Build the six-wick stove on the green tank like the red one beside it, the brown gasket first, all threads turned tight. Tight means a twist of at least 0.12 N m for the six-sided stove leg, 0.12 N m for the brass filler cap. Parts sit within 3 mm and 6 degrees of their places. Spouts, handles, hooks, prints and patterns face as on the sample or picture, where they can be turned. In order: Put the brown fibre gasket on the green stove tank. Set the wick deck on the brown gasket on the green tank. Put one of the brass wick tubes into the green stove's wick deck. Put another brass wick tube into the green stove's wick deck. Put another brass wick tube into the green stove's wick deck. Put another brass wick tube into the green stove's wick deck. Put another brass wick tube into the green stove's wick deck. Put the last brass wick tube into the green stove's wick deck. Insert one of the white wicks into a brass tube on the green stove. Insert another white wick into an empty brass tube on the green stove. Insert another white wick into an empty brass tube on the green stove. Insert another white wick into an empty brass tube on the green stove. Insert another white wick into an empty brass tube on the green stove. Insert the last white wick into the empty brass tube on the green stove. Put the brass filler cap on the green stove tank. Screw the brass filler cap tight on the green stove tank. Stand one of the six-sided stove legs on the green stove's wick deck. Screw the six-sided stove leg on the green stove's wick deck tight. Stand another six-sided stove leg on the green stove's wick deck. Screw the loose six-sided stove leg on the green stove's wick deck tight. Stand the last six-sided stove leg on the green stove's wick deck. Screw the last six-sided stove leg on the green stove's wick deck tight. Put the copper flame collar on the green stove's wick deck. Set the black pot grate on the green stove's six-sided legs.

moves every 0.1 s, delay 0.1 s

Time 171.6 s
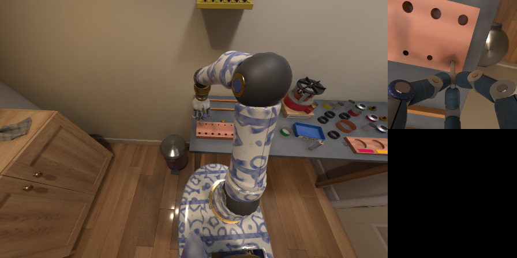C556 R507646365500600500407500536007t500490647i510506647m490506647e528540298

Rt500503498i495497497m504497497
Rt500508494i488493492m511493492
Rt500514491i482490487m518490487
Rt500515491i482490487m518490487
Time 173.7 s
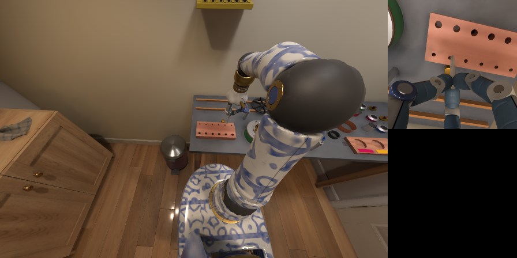C556 R549627356499600500407499536002t500492646i508504646m492505646e538534281

R561491487500501499500
R559493488
R550497490
R539502492
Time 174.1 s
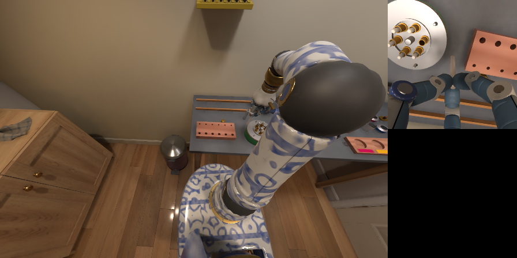C556 R574623351499600501407499536002t500492646i508504646m492505646e542534280

R524506495
R512508498
R504506499
hold
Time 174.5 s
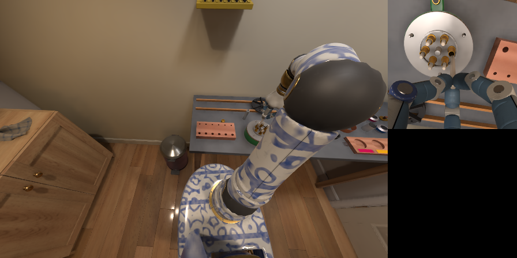C556 R586625348500600501407499536002t500492646i508504646m492505646e545535283

hold
hold
R500501500499500500500
R500502501498500500500
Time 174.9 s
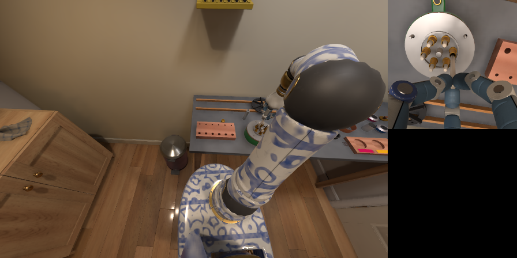C556 R586626348500600500407500536002t500492646i508504646m492505646e545535283

R500504501
R500505501499500500500
R500505500
R500506500
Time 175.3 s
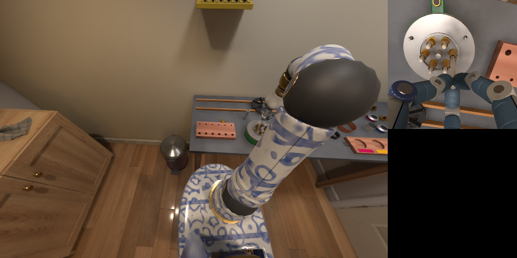C556 R586627348500600498407501536002t500492646i508504646m492505646e546535284

R500507500
R500508500
R500509500
R500499500
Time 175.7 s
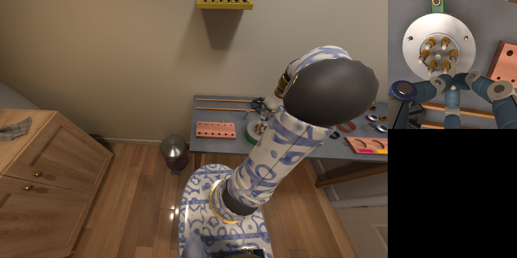C556 R586629349500600499407501536001t500492646i508504645m492505645e546535285

hold
hold
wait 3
Rt500509495i487493493m512493493
R500500499t500503499i496498498m504498498
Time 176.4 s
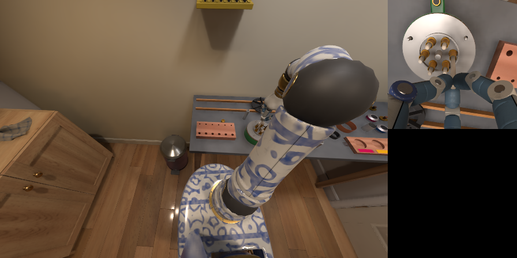C556 R586629349500600498407501536002t500492646i508505646m492505645e546535285

Rt500499500i501500500m499500500
Rt500499500i501501500m499501500
Rt500498499i501501499m499501499
Rt500498499i501501499m499501499
